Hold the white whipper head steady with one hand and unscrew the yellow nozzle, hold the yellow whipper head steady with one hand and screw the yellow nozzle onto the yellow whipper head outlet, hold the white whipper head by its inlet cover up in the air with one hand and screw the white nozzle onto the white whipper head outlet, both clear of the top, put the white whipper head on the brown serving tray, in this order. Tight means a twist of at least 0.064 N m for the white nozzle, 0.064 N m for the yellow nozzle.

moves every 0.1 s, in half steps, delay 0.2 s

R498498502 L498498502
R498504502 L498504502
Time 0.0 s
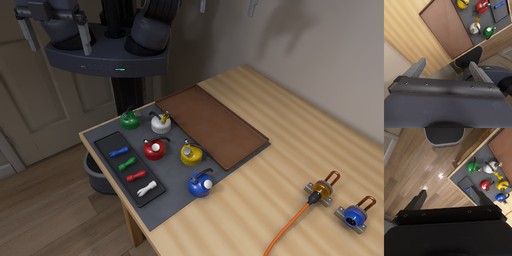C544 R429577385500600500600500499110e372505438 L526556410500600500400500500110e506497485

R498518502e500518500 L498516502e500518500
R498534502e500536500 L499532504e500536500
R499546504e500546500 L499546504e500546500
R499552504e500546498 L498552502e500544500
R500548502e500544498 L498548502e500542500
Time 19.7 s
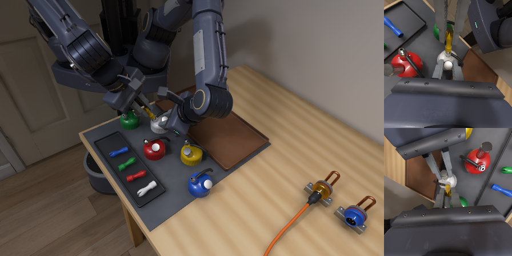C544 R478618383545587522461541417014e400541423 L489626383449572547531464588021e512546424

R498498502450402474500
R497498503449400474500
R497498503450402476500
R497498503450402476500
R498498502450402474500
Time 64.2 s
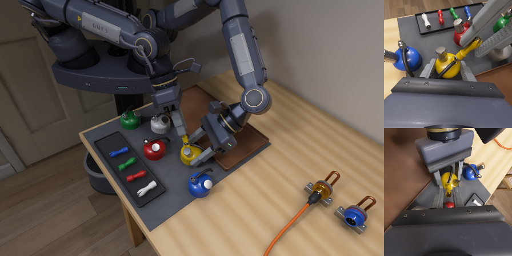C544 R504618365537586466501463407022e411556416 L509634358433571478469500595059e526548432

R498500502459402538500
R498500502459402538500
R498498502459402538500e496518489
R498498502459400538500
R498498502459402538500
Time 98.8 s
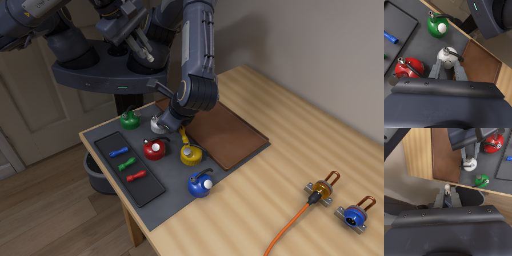C544 R476582399542587524442547433014e388573402 L489626383465581547545470584032e507542425

hold
L498498502500502500468
hold
hold
hold
hold
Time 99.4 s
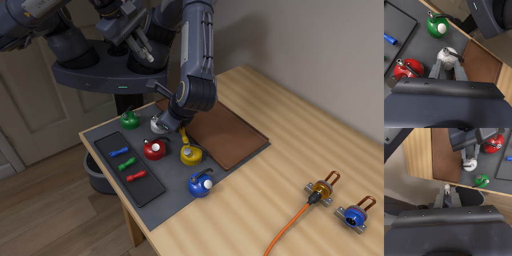C544 R476582399542587524442547433014e388573402 L489627383466581548546470584032e507542424

hold
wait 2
L499490504
L499480504
L498466502
L497458503
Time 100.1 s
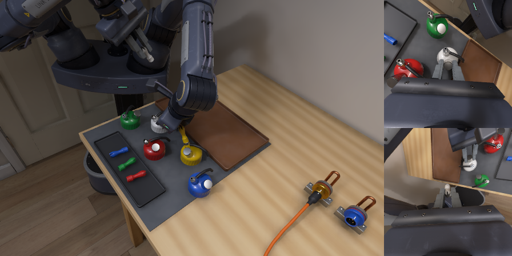C544 R476582399542587524442547433014e388573402 L489626383466581548546470584021e507542425

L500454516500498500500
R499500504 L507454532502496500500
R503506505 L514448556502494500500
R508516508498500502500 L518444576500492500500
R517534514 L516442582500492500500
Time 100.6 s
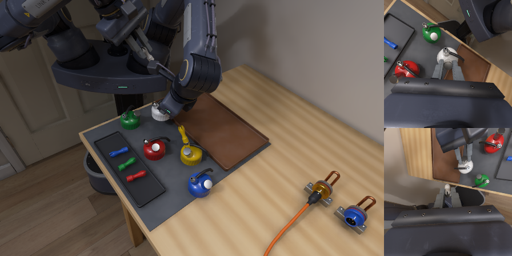C544 R477582400542587524442547433014e388573402 L490615387465581547545470584021e507537430

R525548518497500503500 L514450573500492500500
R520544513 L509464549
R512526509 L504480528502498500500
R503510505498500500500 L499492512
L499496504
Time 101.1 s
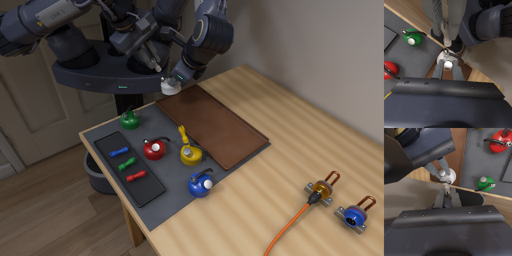C544 R482591403540589523441544432014e390576401 L494603404462581544539471587021e510525450

hold
hold
R497502503497498495500e497516495
R497504505494498490500e481520494
R494508507488496481500
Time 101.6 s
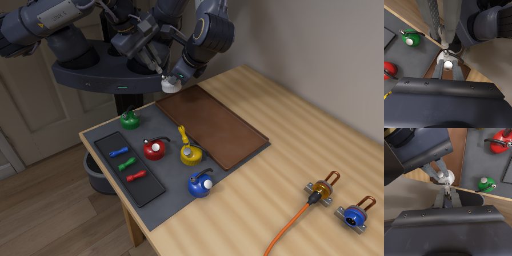C544 R482592403541589522441544432014e390576401 L495603405462581545539470587021e510525450

R492510508483496474500
R492508508487496476500
R494504507493498486500
R497502505495498493500
hold
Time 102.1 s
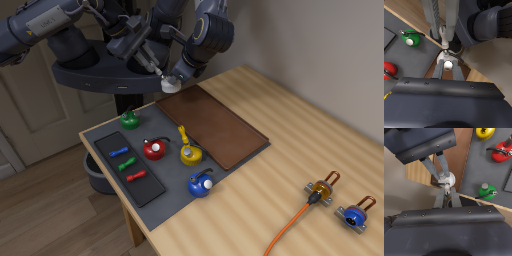C544 R481594404555582515451546426014e381583399 L494603405462581545539470587021e510525450

R498498502500500500500
hold
hold
R500500502
R500502500498500502500
R502504502
